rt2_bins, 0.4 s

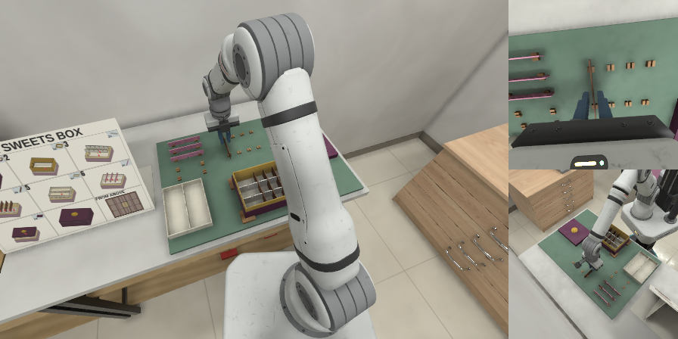R 581 238 58, 0 0 -100, 30 -95 0, 15. Camera -3 148 651, 59 -2 -80, -3 -100 0

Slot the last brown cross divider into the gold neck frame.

0 128 128 116 128 128 128 220
